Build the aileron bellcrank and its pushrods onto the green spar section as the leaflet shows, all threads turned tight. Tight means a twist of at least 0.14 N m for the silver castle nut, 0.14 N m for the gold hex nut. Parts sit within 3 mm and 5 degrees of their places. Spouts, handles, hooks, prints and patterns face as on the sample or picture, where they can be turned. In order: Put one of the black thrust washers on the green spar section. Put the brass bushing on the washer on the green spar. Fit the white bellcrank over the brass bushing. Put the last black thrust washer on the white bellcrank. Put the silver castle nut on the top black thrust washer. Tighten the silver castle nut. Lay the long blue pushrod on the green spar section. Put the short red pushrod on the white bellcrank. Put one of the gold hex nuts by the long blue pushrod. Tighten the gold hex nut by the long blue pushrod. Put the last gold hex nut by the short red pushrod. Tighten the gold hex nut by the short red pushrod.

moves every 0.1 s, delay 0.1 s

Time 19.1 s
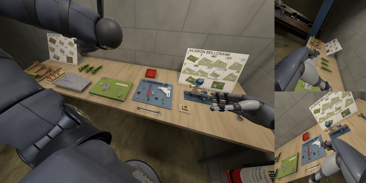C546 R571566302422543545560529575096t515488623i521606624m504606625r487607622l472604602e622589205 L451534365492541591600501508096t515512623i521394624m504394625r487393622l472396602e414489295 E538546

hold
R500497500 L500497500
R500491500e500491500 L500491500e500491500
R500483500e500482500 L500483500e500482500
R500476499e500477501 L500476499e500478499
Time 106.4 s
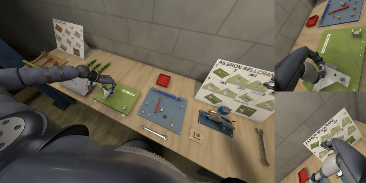C556 R622563304450543575587529540096t515488623i521606624m504606625r487607622l472604602e624590197 L450636348494600502408496460015t514470624i524440625m507439625r490457556l478458551e375554292 E517556

L500508500
L500509500
L500508500t503481494i499505499m499513494
L500504500
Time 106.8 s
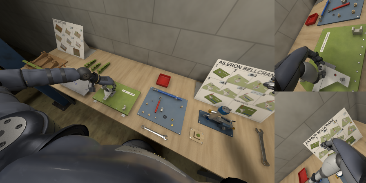C556 R622563304450543575587529540096t515488623i521606624m504606625r487607622l472604602e624590197 L450640348494600503409496460015t514470624i524440625m507439625r490457556l478458551e376555293 E517556

hold
hold
Lt502485496i499504499m499510496
Lt500495499i500501500m499503499
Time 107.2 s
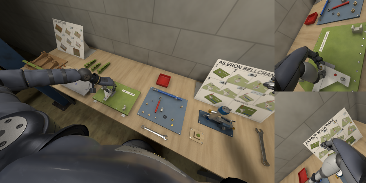C556 R622563304450543575587529540096t515488623i521606624m504606625r487607622l472604602e624590197 L450640348494600503409496460015t515470624i524440625m507439625r490457556l478458551e376555293 E517556

Lt500501500i500499500m500499500
Lt500502500i500498500m500498500
Lt500503500i500496500m501497500
Lt500504500i500495500m500496500
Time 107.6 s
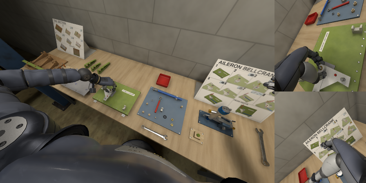C556 R622563304450543575587529540096t515488623i521606624m504606625r487607622l472604602e624590197 L450640348494600503409496460020t515473625i524438625m507437625r490457556l478458551e376555293 E517556

Lt500504500i500494500m500494500r500502504l500501504
Lt500502500i500495500m499496500l500501503
Lr500502507l501502506
Lr500500504l500501503
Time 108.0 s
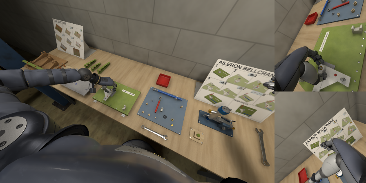C556 R622563304450543575587529540096t515488623i521606624m504606625r487607622l472604602e624590197 L450640348494600503409496460029t515476625i524432625m506431625r490459560l478460555e376555293 E517556

Lr500500504l500500503
Lr500500502l500500502
L500499500r500500502
L500495500r500500502
L500490500l501500501
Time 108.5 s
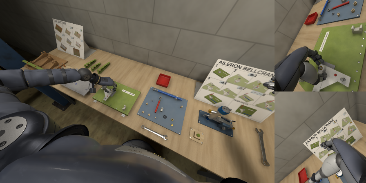C556 R622563304450543575587529540096t515488623i521606624m504606625r487607622l472604602e624590197 L450640348494600503409496460029t515476625i524431625m506431625r490459564l478460558e376555293 E517556

L500486500r500501501
L500484499r500501501
L500485500
L500489500
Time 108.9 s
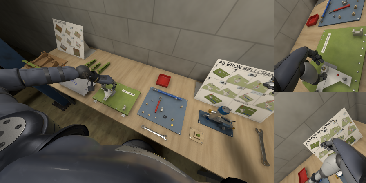C556 R622563304450543575587529540096t515488623i521606624m504606625r487607622l472604602e624590197 L450634348494600503409496460029t515476625i524431625m506431625r490460566l479460559e375554291 E517556

L500494500
hold
hold
hold
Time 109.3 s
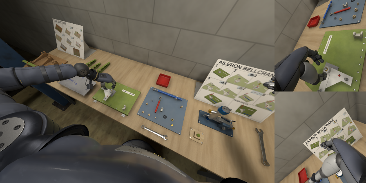C556 R622563304450543575587529540096t515488623i521606624m504606625r487607622l472604602e624590197 L450632348494600503409496460029t515476625i524431625m506431625r490460566l479460559e375553290 E517556

Li500498501
Lt500508501i499489502m499508494
Lt500521502i497476502m499519478
Lt500531500i495470499m500524460
Lt500529497i492475496m500516459
Li495486496
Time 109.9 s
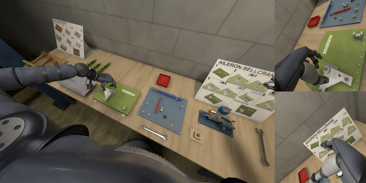C556 R622563304450543575587529540096t515488623i521606624m504606625r487607622l472604602e624590197 L450632348494600503409496460056t515500626i520404627m505454594r490460566l479460559e375553291 E517556

Li496495498m501502491
Lm500500495
Li499497499
L503500498t501492501i500509501m500499497
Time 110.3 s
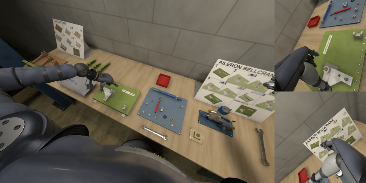C556 R622563304450543575587529540096t515488623i521606624m504606625r487607622l472604602e624590197 L450632348494600503409496460071t515512623i515395624m506457576r490460566l479460559e375553291 E517556

L510500495500499500500t500488501i500512501
L521500490t500486501i500512501
L532499485499498500500t500489497i500512491
L540500482499498499500t500489490i500513485
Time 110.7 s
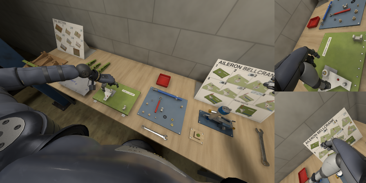C556 R622563304450543575587529540096t515488623i521606624m504606625r487607622l472604602e624590197 L457632345494600503409496459052t515499624i515408625m506456574r490460566l479460559e377554294 E517556

L545501479500498499500t501487483i501512483e517505525
L548502477500497499500i501510490
L549502477500497499500t501489491i501505496
L549503477499497499500t500496497i501504499
